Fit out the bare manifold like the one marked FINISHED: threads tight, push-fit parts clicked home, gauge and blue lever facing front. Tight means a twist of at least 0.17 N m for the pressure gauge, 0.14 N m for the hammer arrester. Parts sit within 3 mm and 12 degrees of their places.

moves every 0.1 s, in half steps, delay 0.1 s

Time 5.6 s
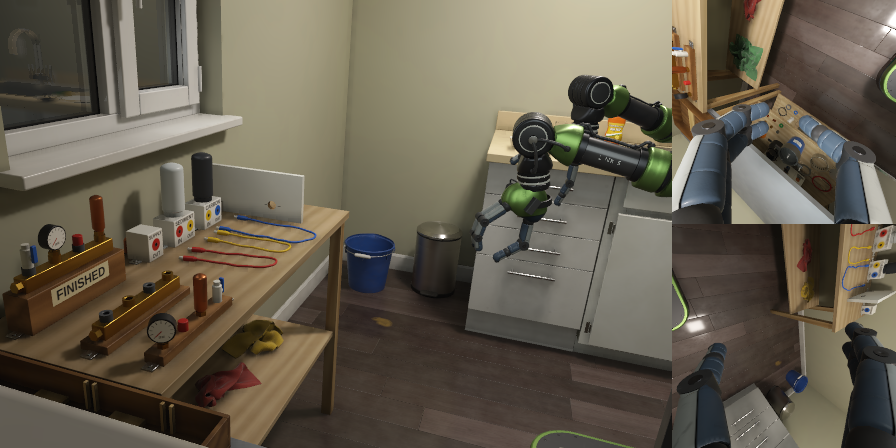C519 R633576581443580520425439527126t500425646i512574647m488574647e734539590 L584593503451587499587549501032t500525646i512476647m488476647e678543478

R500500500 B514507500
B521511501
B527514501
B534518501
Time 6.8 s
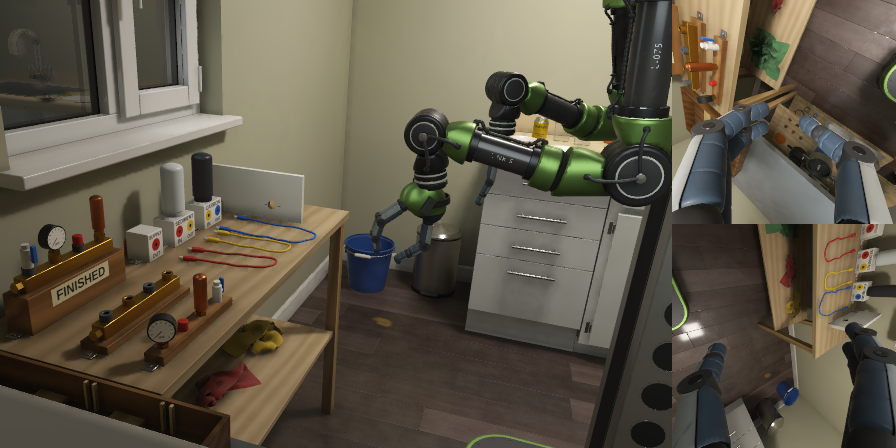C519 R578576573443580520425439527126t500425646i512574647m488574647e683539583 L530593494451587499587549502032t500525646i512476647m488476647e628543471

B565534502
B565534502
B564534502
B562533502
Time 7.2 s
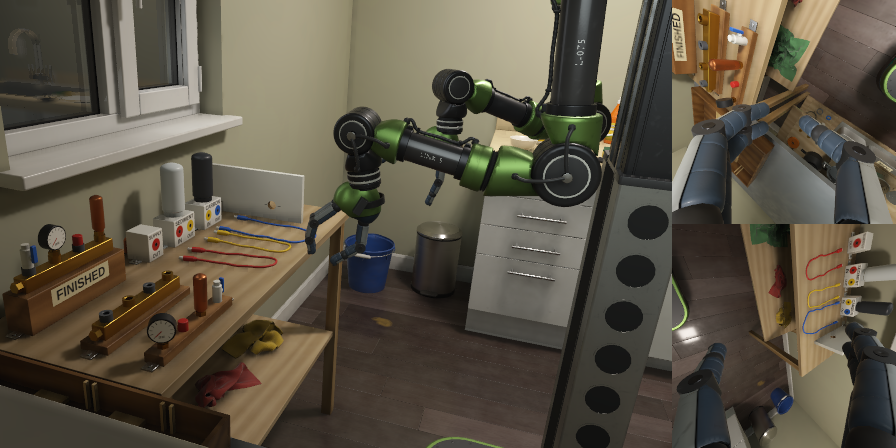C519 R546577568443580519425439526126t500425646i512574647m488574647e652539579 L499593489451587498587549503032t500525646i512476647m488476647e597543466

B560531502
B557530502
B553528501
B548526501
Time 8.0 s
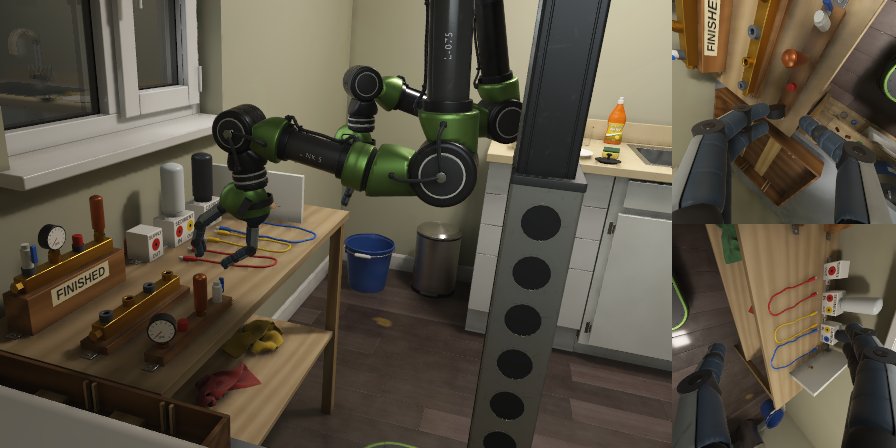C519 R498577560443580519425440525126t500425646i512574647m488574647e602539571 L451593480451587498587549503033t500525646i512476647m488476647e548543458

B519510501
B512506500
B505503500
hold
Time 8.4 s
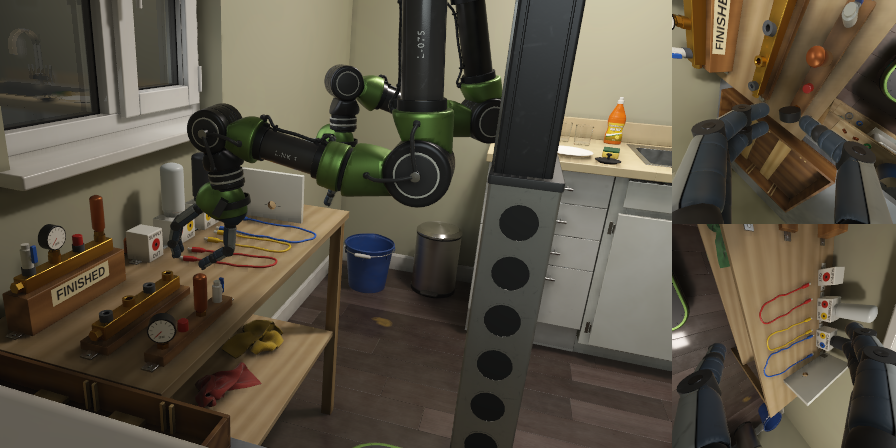C519 R490577558443580519424440525126t500425646i512574647m488574647e592539570 L443593479451587498587549504033t500525646i512476647m488476647e539543456

hold
hold
hold
hold
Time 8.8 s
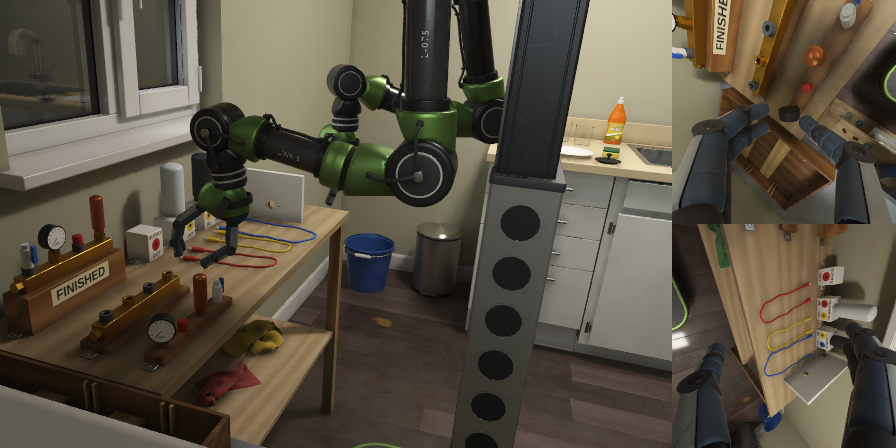C519 R491576558442579519425439525126t500425646i512574647m488574647e592539570 L444593479451587498587549504033t500525646i512476647m488476647e539543456

hold
hold
hold
hold
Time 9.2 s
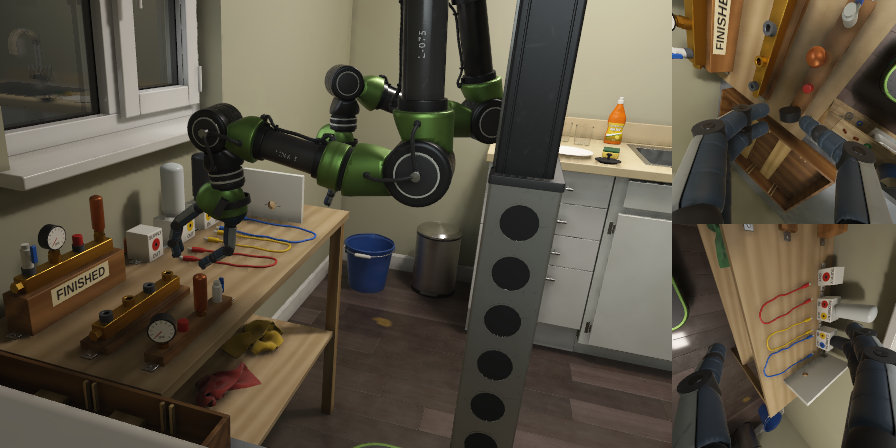C519 R490577558442580519425439525126t500425646i512574647m488574647e591539570 L443593479451587498587549504033t500525646i512476647m488476647e538543456

L498514501501496493500
L493536503501490484500
L483570506504480471500
L477598506506472460500
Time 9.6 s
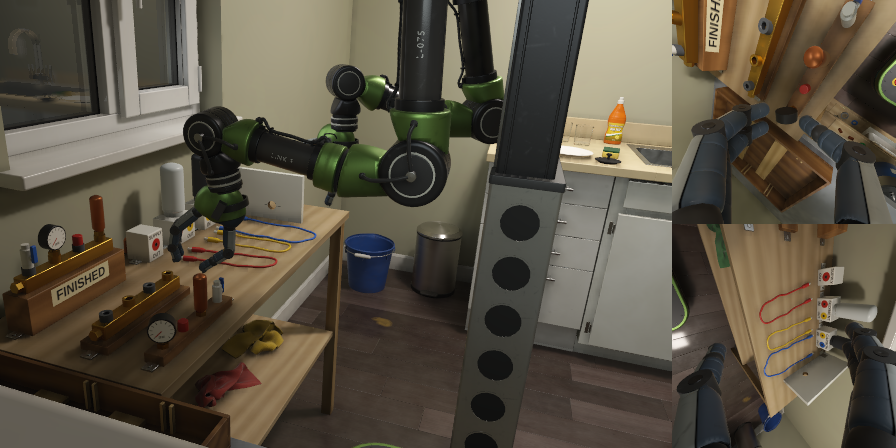C519 R490576558442579519425439525126t500425646i512574647m488574647e591539570 L443596479455589497589545507033t500525646i512476647m488476647e536543457

L472616506509468452500
L472616506510468449500
L480598505510476460500
L490572502508484474500
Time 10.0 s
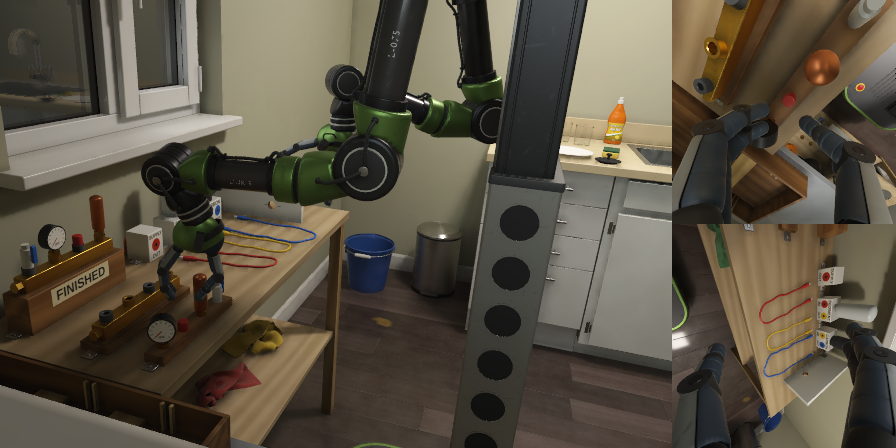C519 R490577558442580519425439525126t500425646i512574647m488574647e591539570 L439615480481598495595520524033t500525646i512476647m488476647e519543461

L500542500
hold
hold
hold
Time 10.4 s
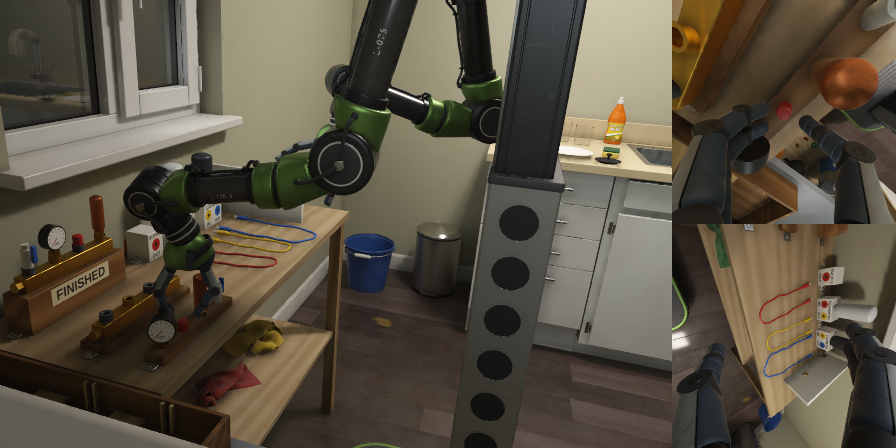C519 R490576558442580519425439525126t500425646i512574647m488574647e592539570 L438623481489599497595511529033t500525646i512476647m488476647e509542462

L500500500
hold
hold
L502512499499500498500
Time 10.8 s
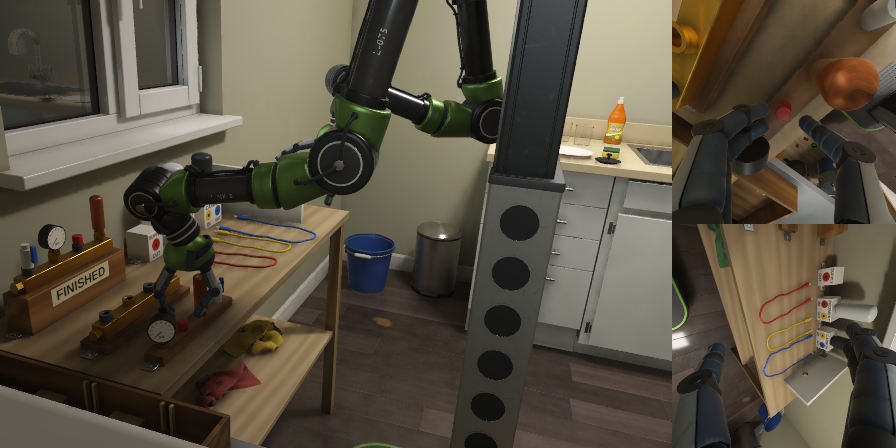C519 R490577558442580519425439525126t500425646i512574647m488574647e591539570 L438623481489599497595511529033t500525646i512476647m488476647e509542462

L504524498501500497500t500495500i500504500m500504500
L504534498t500488500i500512500m500512500
L502534499t500488500i500512500m500512500
L503524501t500496499i500503499m500503499
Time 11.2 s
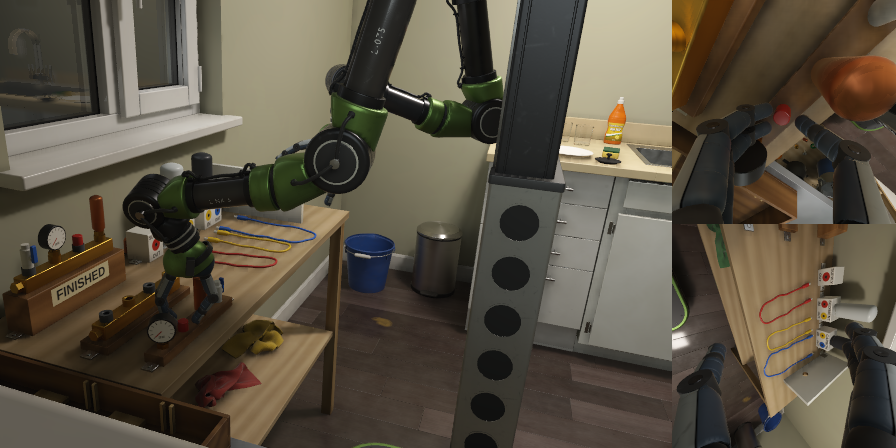C519 R490576558442580519425439525126t500425646i512574647m488574647e591539570 L438627480490599497595510529019t500518646i512482647m488482647e508541463

Lt500485493i500512495m500512495
Lt500475486i500520491m500519491
Lt500469481i500526488m500526488
Lt500469481i500527487m500526487
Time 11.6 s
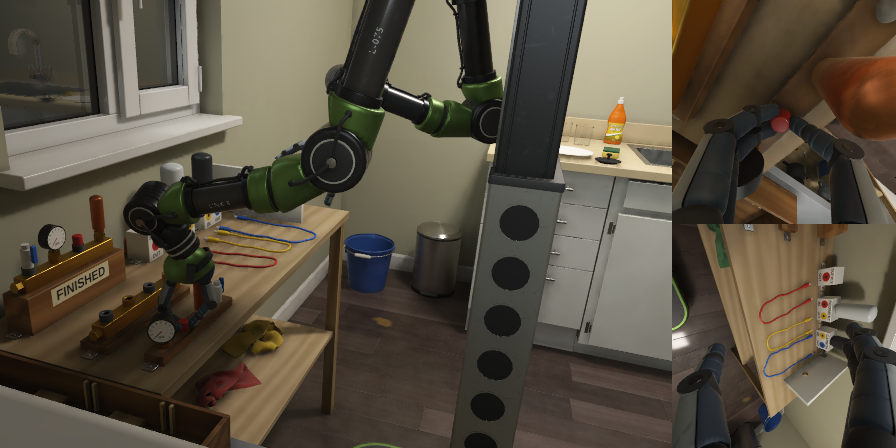C519 R490577558442580519425439525126t500425646i512574647m488574647e591539570 L438629481490599497595510529008t500512643i512487645m488487645e506541463

hold
hold
L502482499498500501500m500526487
L502460499497500503500
L499430503497500508500
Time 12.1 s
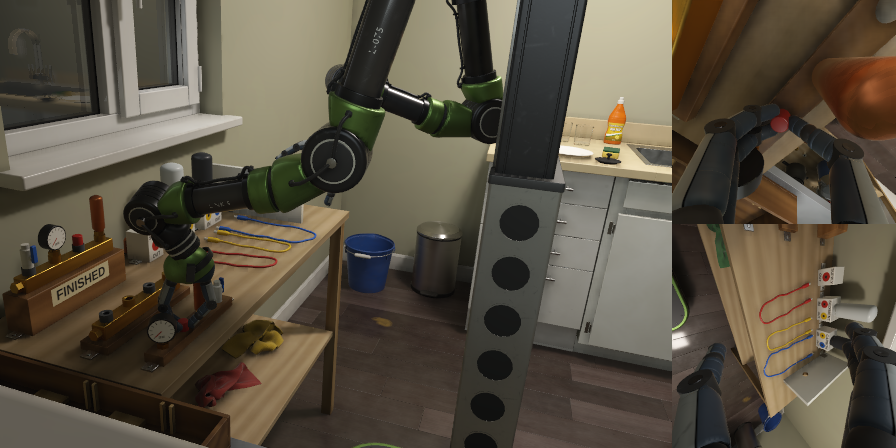C519 R490577558442580519425439525126t500425646i512574647m488574647e591539570 L438629481490599497595510529007t500511643i512487645m488487645e507541463

L492412512496500511500
L469412537496500511500
L445430561497500508500
L419456586499500503500
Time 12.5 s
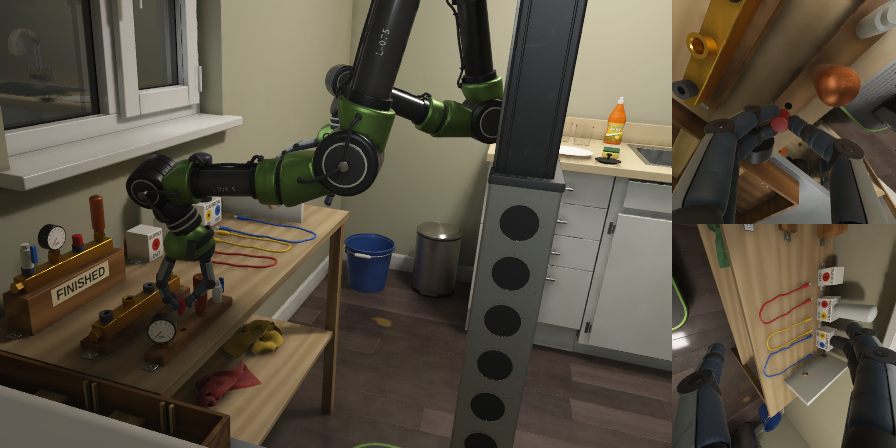C519 R490576558442580519425439525126t500425646i512574647m488574647e591539570 L437616482485599495594516529007t500511643i512487646m488488645e511542463

L407480598503500497500
L409494598503500492500
L420502584505500491500
L446510558503500492500
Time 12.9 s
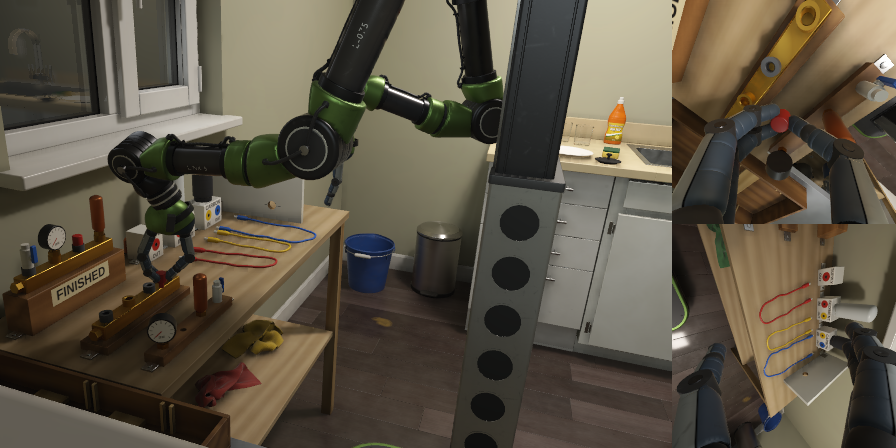C519 R490577558442580519425439525126t500425646i512574647m488574647e591539570 L422611497486599495595515529007t500511643i512487646m488488645e495537470

L469518534504500494500
L489516514
Lt500471483i500527486
hold
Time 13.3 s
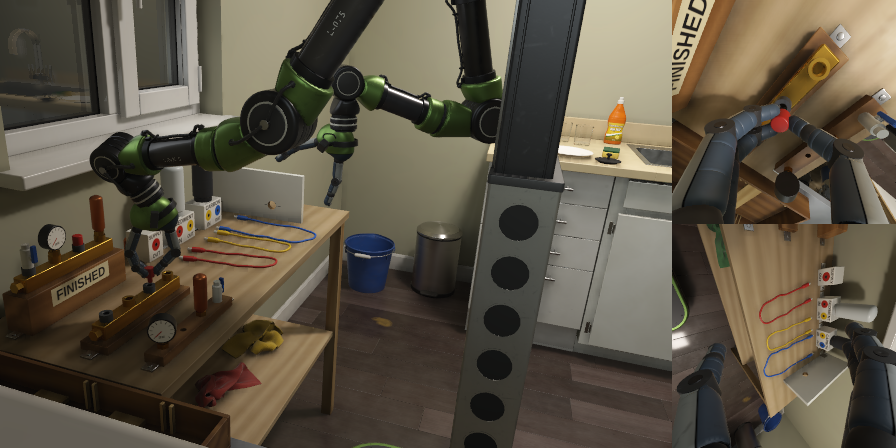C519 R490577558442580519425439525126t500425646i512574647m488574647e592539570 L415614505490599496595511529007t500511643i512487646m488488645e482530475

hold
hold
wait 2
L500500500
hold
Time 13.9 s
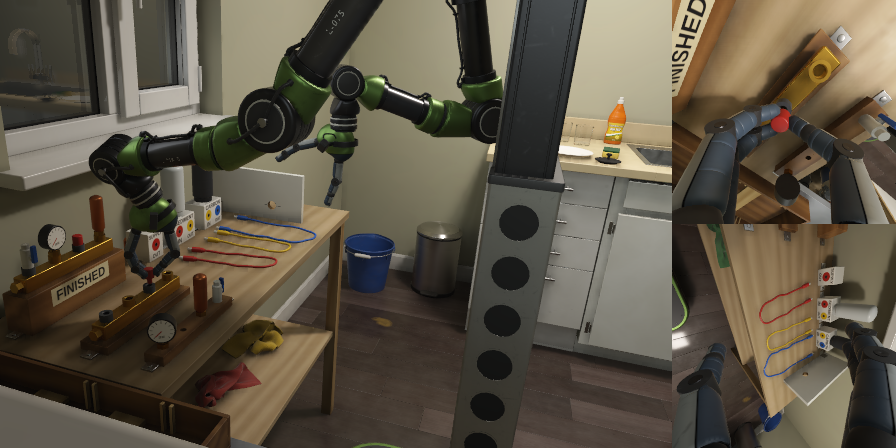C519 R490577558442580519425439525126t500425646i512574647m488574647e592539570 L415614505490599497595510529007t500511643i512487645m488488645e481530475

hold
hold
L502502499500500504500
L502506499500500509500
L502512499
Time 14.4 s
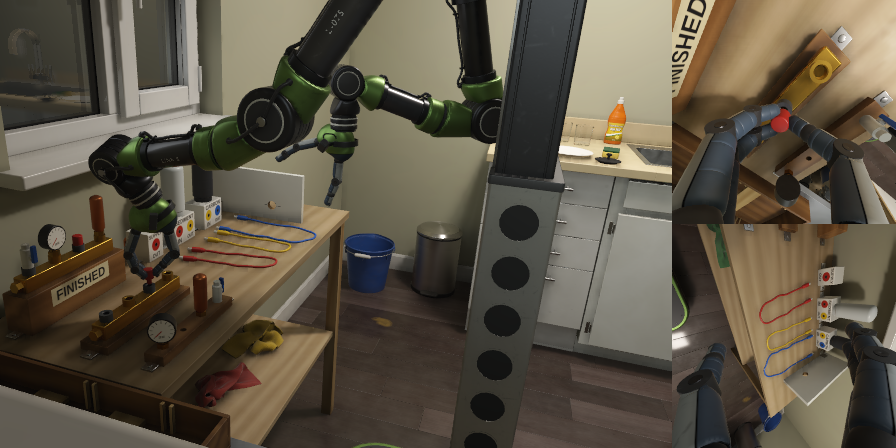C519 R490577558442580519425439525126t500425646i512574647m488574647e592539570 L415615505490599497595511529007t500511643i512487645m488488645e481530475

L502516499
L502518499
L502520499
L502520499
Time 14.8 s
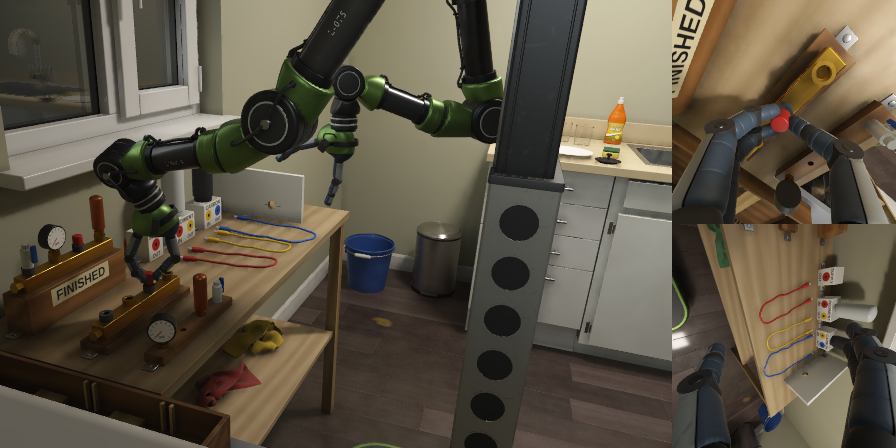C519 R490576558442580519425439525126t500425646i512574647m488574647e592539570 L415617505486599497595514529007t500511643i512487645m488488645e482530475

L502518499
L502522499
L499528498
Lt500470481i500526487
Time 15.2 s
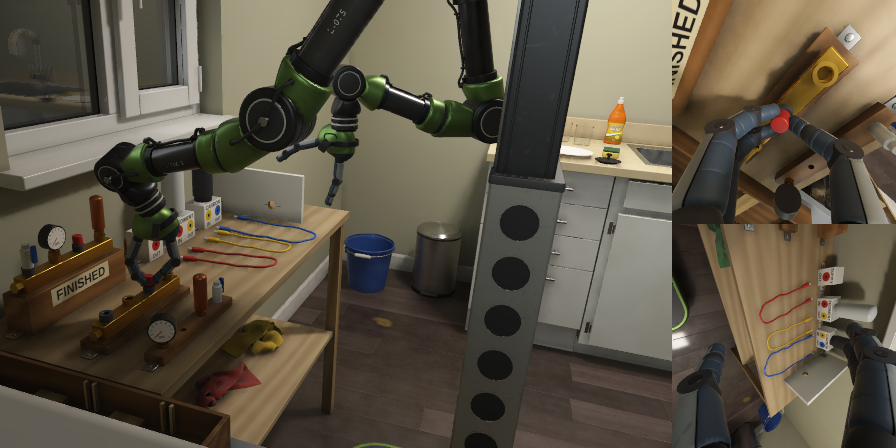C519 R491576558442579519425439525126t500425646i512574647m488574647e592539570 L415619505486599497595514529007t500511643i512487645m488488645e481529475

L499526498
hold
hold
L499516498
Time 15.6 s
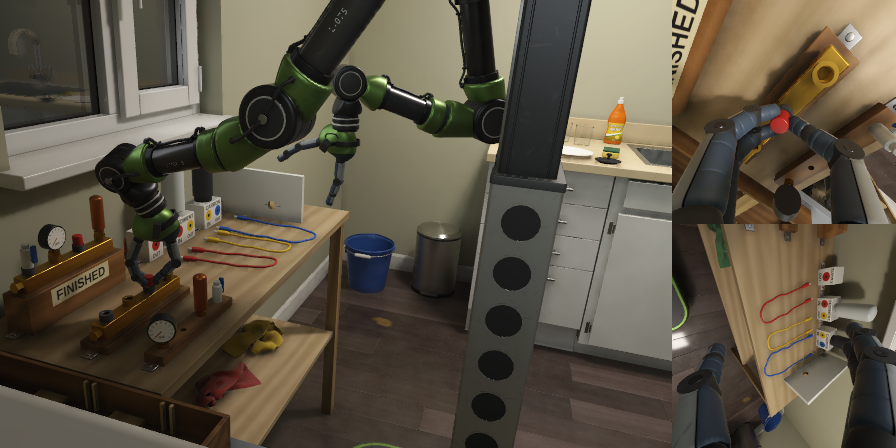C519 R491576558442579519425439525126t500425646i512574647m488574647e591539570 L415619505486599497595515529006t500511642i512487645m488488645e480529476

L502508499
L502500499
L502494499
L502494499
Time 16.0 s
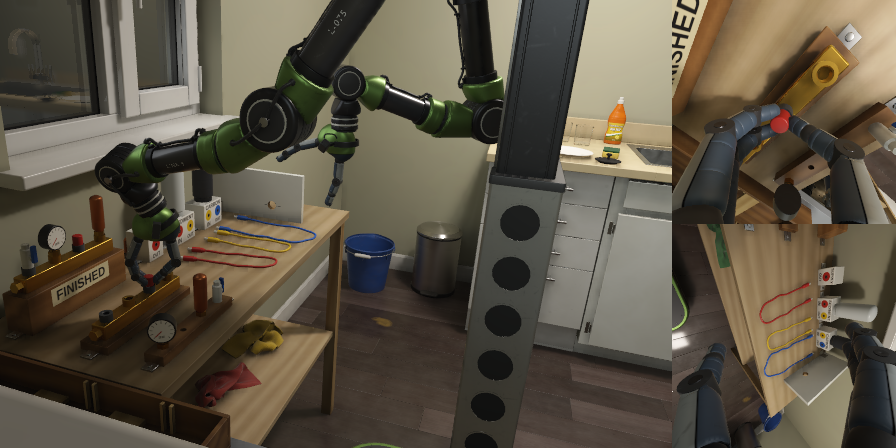C519 R490577558442580519425439525126t500425646i512574647m488574647e591539570 L415619505486599497595514529007t500511642i512487645m488488645e481530475

hold
hold
hold
hold
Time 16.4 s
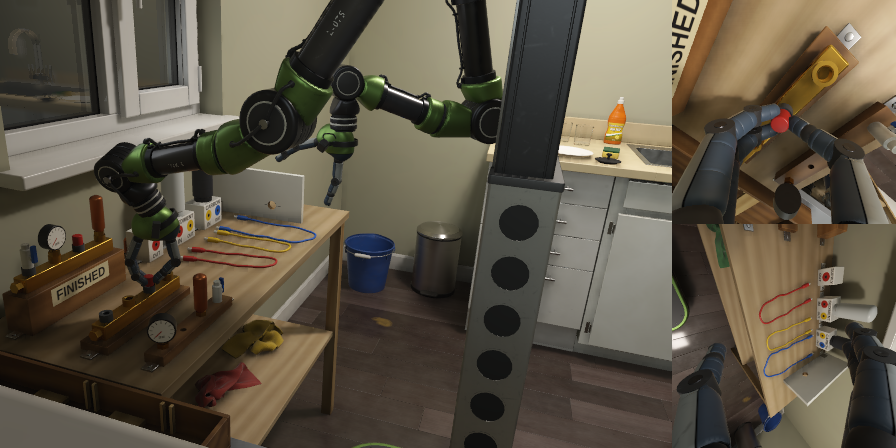C519 R490576558442580519425439525126t500425646i512574647m488574647e591539570 L415619505486599497595514529007t500511643i512487645m488488645e482530475

hold
Lt500484492i500514494m500513494
Lt500499500i500501500m500501500
Lt500501500i500499500m500499500
Lt500502500i500498500m500498500
hold
Lt500500499
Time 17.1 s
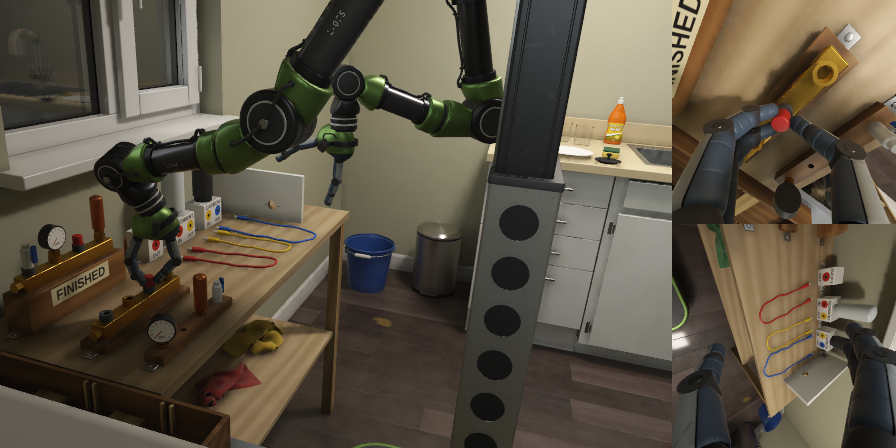C519 R490576558442580519425439525126t500425646i512574647m488574647e592539570 L415618505486599497595514529013t500515643i512484646m488485646e482530475

Lt500501499i500498499m500498499
Lt500502499
Li500498500m500498500
Lt500500501
L503490501t500506502i500494501m500494501
L503474501t500507502i500494501m500493501
L523462502501504502500t500507502
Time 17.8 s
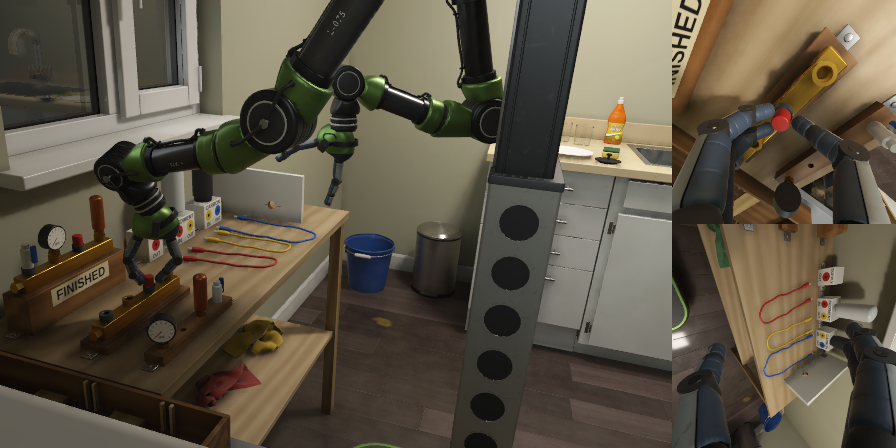C519 R490576558442580519425439525126t500425646i512574647m488574647e592539570 L415618505486599497595514529021t500519644i512480646m488481646e482530475

L557458509499512503500t500505501
L595470515499520503500
L626486521499526503500i500499500
L638500522498528501500i500499500
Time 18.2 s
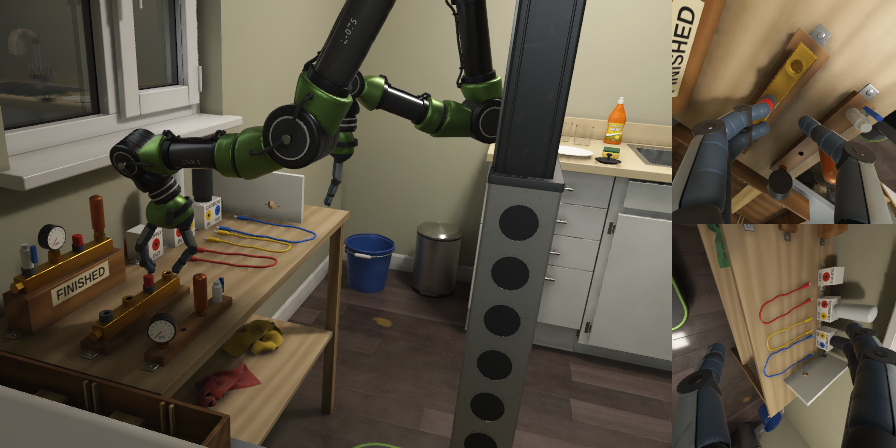C519 R490577558442580519425439525126t500425646i512574647m488574647e592539570 L424612507485599498596515523031t500525645i512477646m488476646e492535473

L638506522497528499500
L612512518499524498500
L578522510501516497500
L542524505501508497500
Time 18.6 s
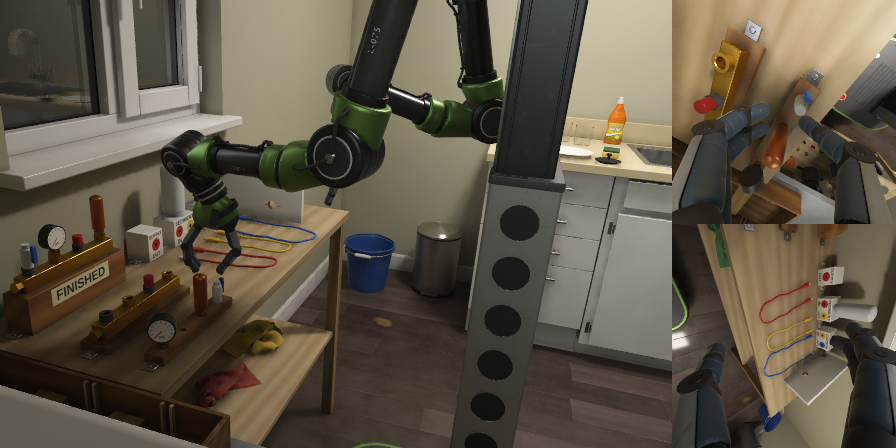C519 R490576558442580519425439525126t500425646i512574647m488574647e592539570 L445613510484599499598516508032t500525645i512476646m488476646e510541469

L519518502
hold
hold
hold
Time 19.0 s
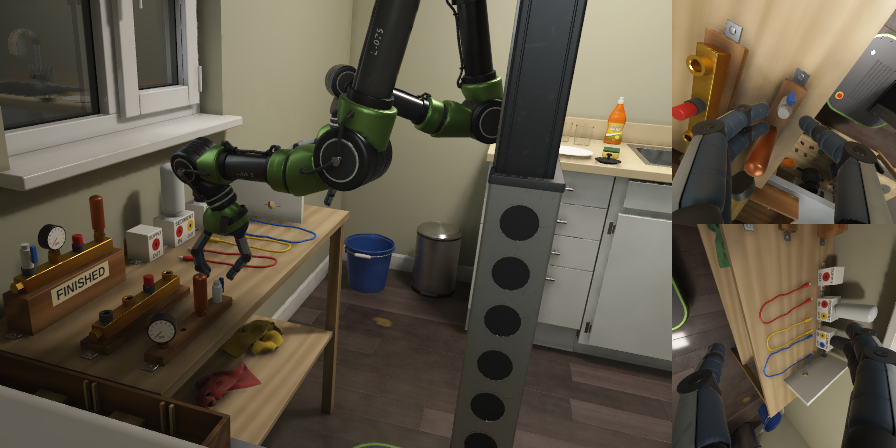C519 R490577558442580519425439525126t500425646i512574647m488574647e591539570 L448616511485599499599515505032t500525645i512476646m488476646e513542468

hold
L502512499500500496500
L504528498500500491500
L502546499500500491500
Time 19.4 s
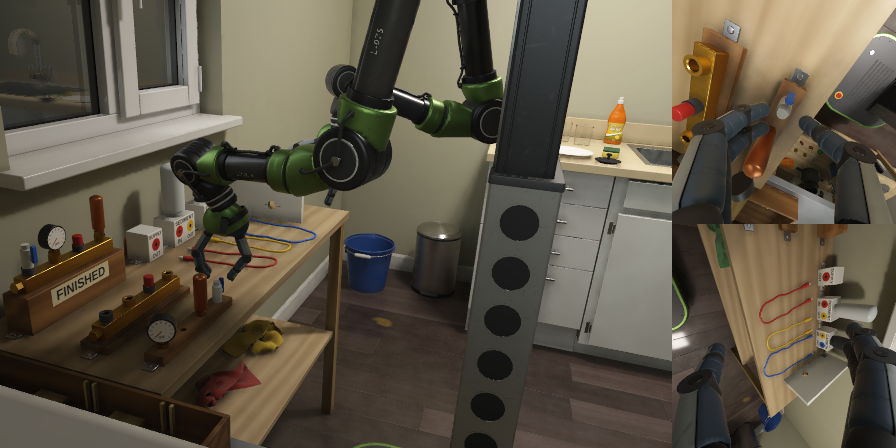C519 R490576558442580519425439525126t500425646i512574647m488574647e591539570 L449617511487599499599513506032t500525645i512476646m488476646e512542468

L502556499t500497500i500504500m500503500
L502556499t500489500i500512500m500511500
L504548498t500489500
L503530501i500507500m500507500
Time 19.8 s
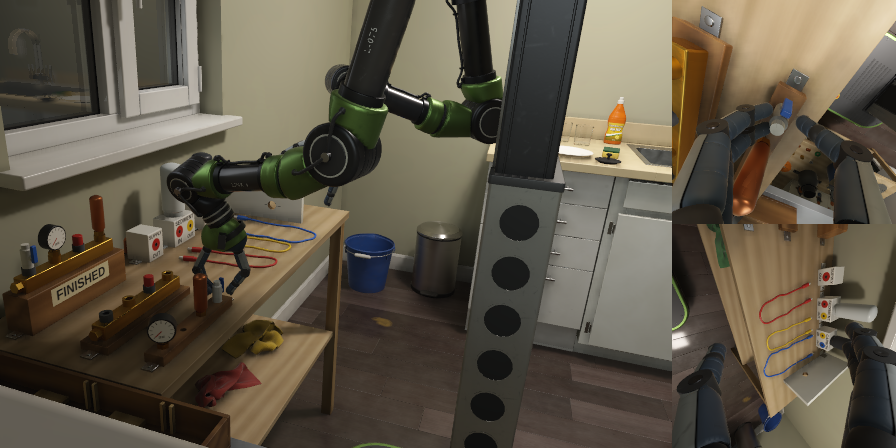C519 R490577558442580519425439525126t500425646i512574647m488574647e591539570 L449626511490600499599510506020t500519645i512482647m488482646e509541470

L503514501t500493497i500506498m500505498
Lt500483491i500514493m500514494
Lt500473483i500524487m500524488
Lt500472482i500525487m500525487
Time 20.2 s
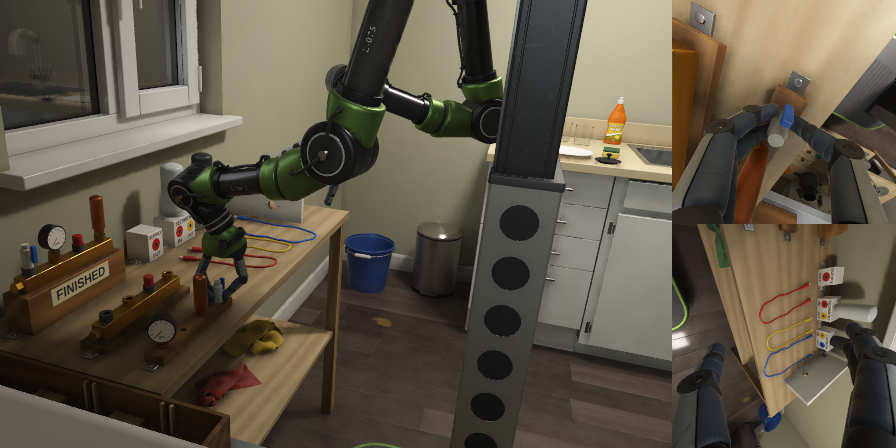C519 R490577558442580519425439525126t500425646i512574647m488574647e592539570 L449629511490599499599510506009t500512643i512486646m488486646e507541471

L504500498t500472483i500526487m500527487
Lm500527487
hold
L504490498501500502500
L504472498499500507500
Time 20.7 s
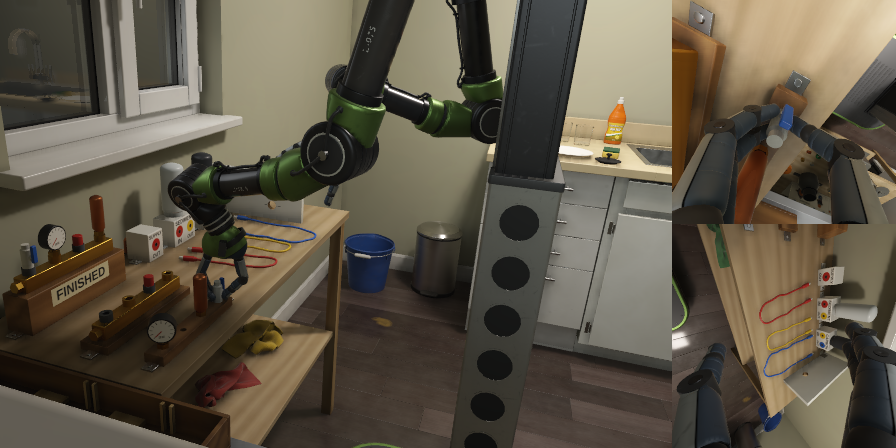C519 R490577558442580519425439525126t500425646i512574647m488574647e591539570 L449629511490599499599510505007t500511642i512487645m488486645e507541471

L504446498499500512500
L504416500498500519500
L501398497499504527500
L496388491498510534500
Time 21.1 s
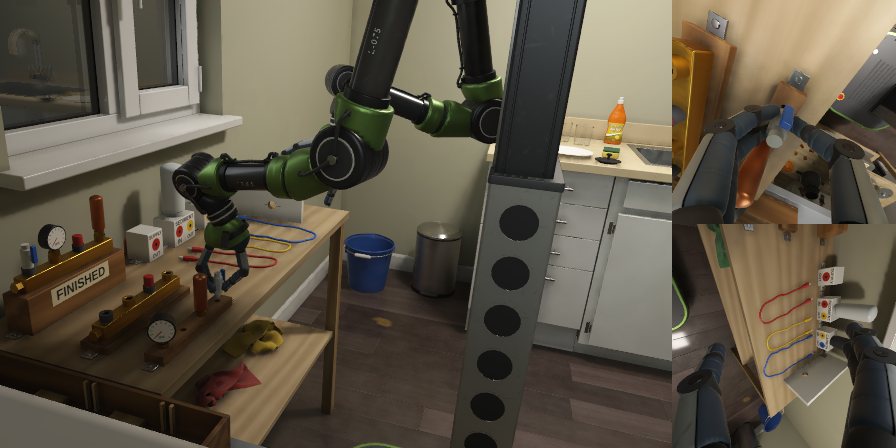C519 R490577558442580519425439525126t500425646i512574647m488574647e592539570 L449622511484599499599516505007t500511642i512487645m488487645e513542468

L475402474500530533500
L445432448503558525500
L416468424502584514500
L396496409499602503500
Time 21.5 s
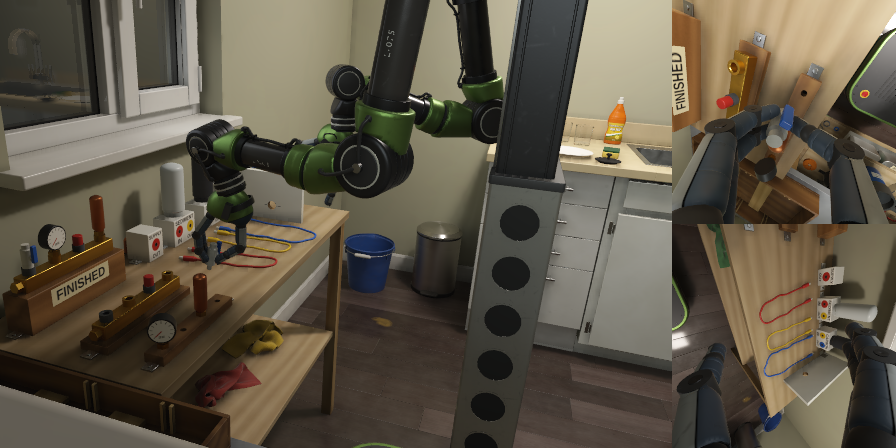C519 R490576558442580519425439525126t500425646i512574647m488574647e591539570 L445606508467594503594533492007t500511642i512487645m488487645e521543464

L388512402496612495500
L384520397492616493500
L386522396486618489500t500474485i500526487m500527486
L387520400478616486500
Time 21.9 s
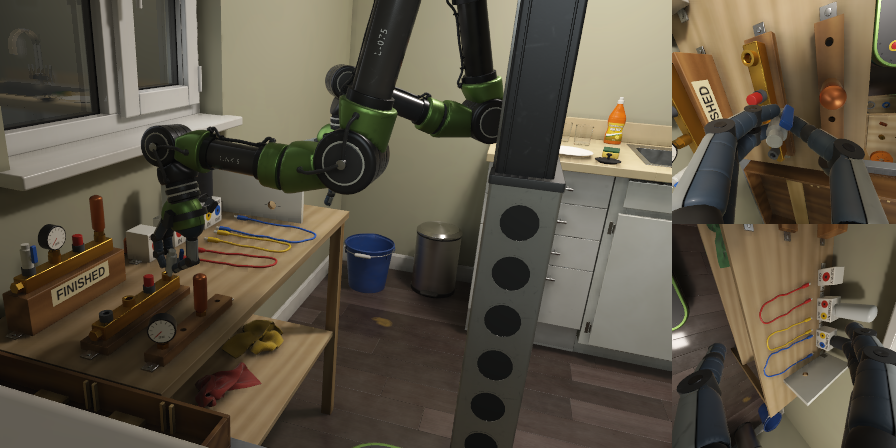C519 R490577558442580519425439525126t500425646i512574647m488574647e591539570 L427606493475594522573533440007t500511642i512487645m488487645e510542465

L396518409472606487500
L409514423472592491500
L431516442475570494500
L456522463481546498500
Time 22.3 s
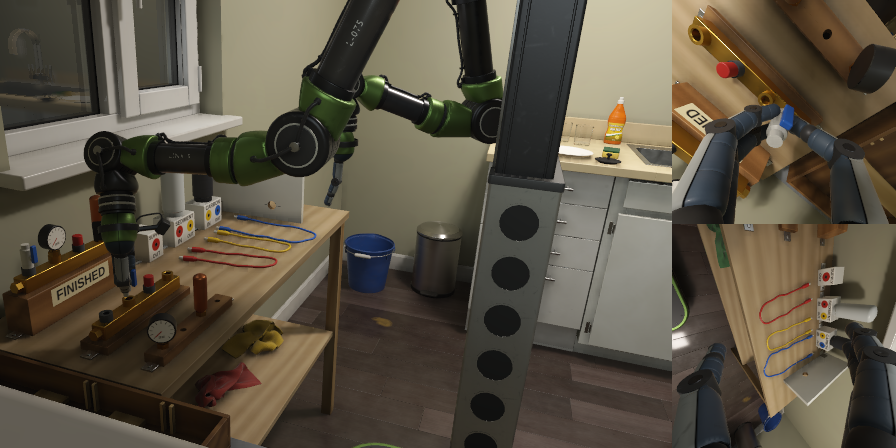C519 R490577558442580519425439525126t500425646i512574647m488574647e592539570 L410610478495598519526520406007t500511642i512488645m488487645e491536467

L478524481487526500500
hold
Lt500476487i500524488m500525487
L500500500t500481491i500520491m500521490
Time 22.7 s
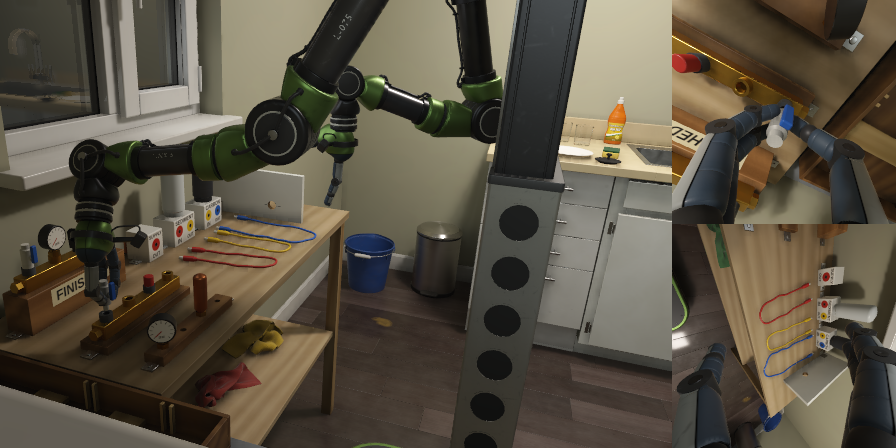C519 R490576558442580519425439525126t500425646i512574647m488574647e592539570 L404614473500599511506511401007t500511642i512488645m488487645e485533468

Lt500483493i500518492m500519491
Lt500483492
L502500499500498500500
L502502499501492502500
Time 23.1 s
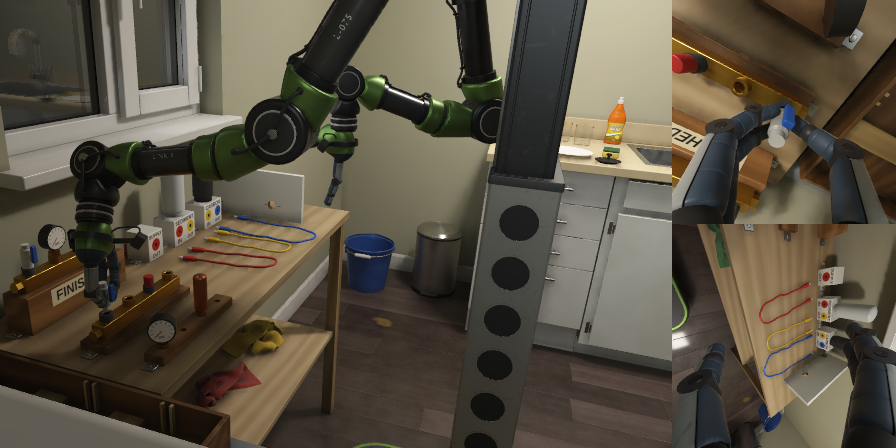C519 R490576558442580519425439525126t500425646i512574647m488574647e592539570 L404614473500599511505511401008t500512643i512488645m488487645e484532468

L500508500502488504500
L500512500502488504500
L500516500
L503518501
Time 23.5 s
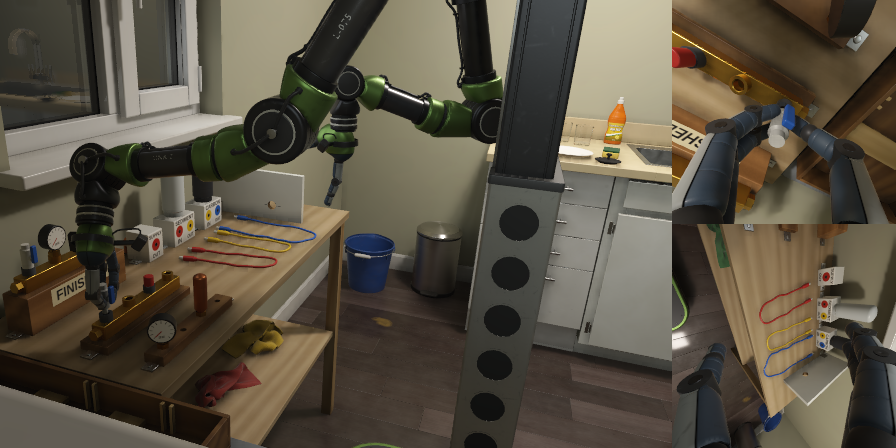C519 R490576558442580519425439525126t500425646i512574647m488574647e592539570 L404615473498599511510511401008t500512643i512488645m488487645e484532468

L503522501t500479489i500521490m500522489
L503526501t500476487i500523488m500524487
L500526500t500473484i500525486m500527485
L503530501
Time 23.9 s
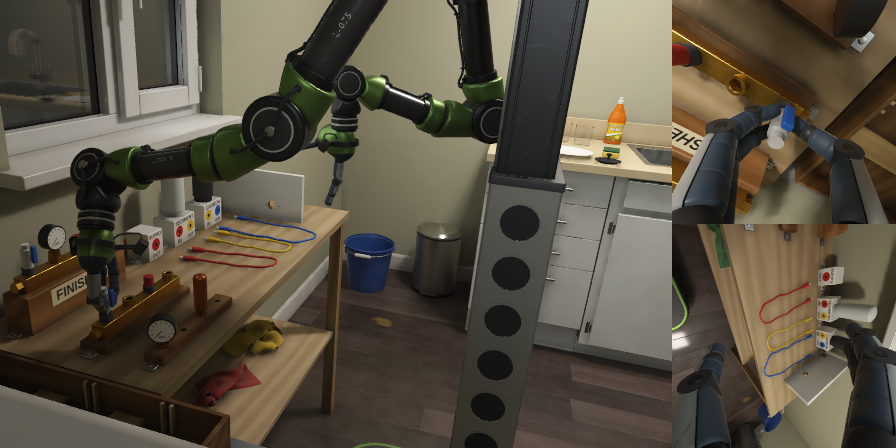C519 R490576558442579519425439525126t500425646i512574647m488574647e591539570 L404617474497599511512512401007t500512643i512488645m488487645e483531468

L503534501t500472483i500525488m500525488
hold
hold
hold
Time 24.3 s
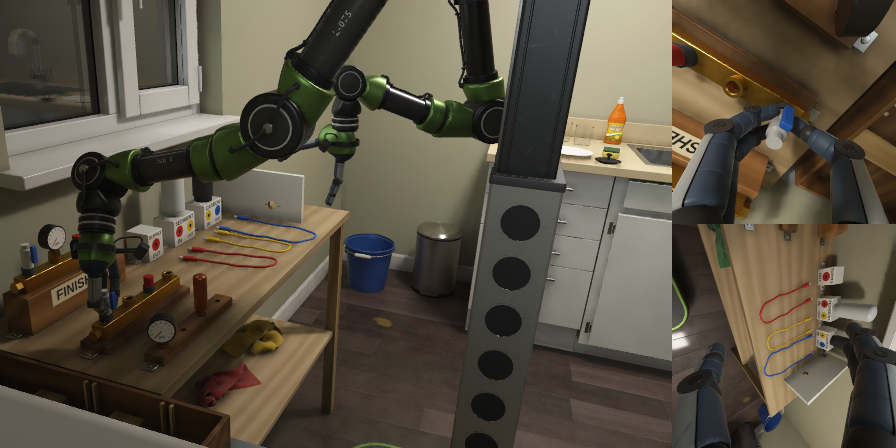C519 R491576558442579519425439525126t500425646i512574647m488574647e591539570 L404619474497599512512512401006t500511642i512487645m488487645e482531468

hold
L500516500
L500508500
L500502500
L500496500499500498500
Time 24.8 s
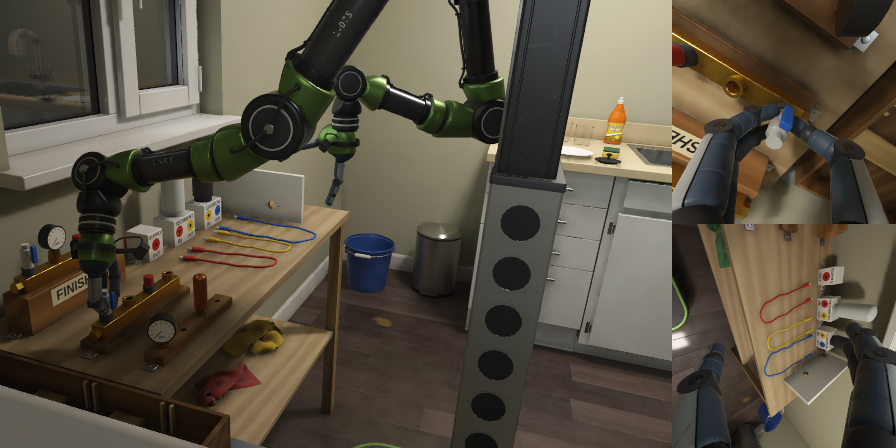C519 R491576558442579519425439525126t500425646i512574647m488574647e591539570 L404619473497599512511512401006t500511642i512487645m488487645e482531468

L500494500
hold
hold
hold
